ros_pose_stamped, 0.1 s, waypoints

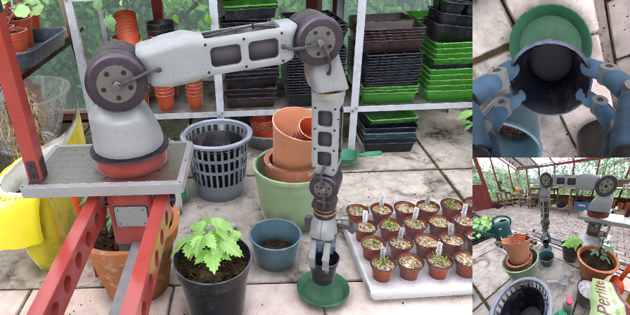R 421 -463 331, 1 0 -100, -94 35 -1, 63, tips 18 -41 146, 18 39 146, -18 36 146, -18 -39 146. Base. Camera -613 -281 1200, 89 4 -46, 2 -100 -5
pose: {position: {x: 0.4213, y: -0.4631, z: 0.3312}, orientation: {x: -0.571, y: 0.821, z: -0.005, w: 0.003}}
gripper: {position: 0.0632}
thumb: {thumb_x: 0.0185, thumb_y: -0.0407, thumb_z: 0.1464}
index: {index_x: 0.0184, index_y: 0.0385, index_z: 0.1462}
middle: {middle_x: -0.0184, middle_y: 0.0363, middle_z: 0.1461}
ring: {ring_x: -0.0184, ring_y: -0.0387, ring_z: 0.1462}
base: {forward: 0.0000, left: 0.0000, turn_left: 0.000}

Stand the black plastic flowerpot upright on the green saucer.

pose: {position: {x: 0.4216, y: -0.4659, z: 0.2920}, orientation: {x: -0.571, y: 0.821, z: -0.006, w: -0.001}}
gripper: {position: 0.0483}
thumb: {thumb_x: 0.0185, thumb_y: -0.0335, thumb_z: 0.1455}
index: {index_x: 0.0184, index_y: 0.0268, index_z: 0.1449}
middle: {middle_x: -0.0184, middle_y: 0.0257, middle_z: 0.1446}
ring: {ring_x: -0.0184, ring_y: -0.0270, ring_z: 0.1449}
base: {forward: -0.0001, left: -0.0004, turn_left: 0.000}
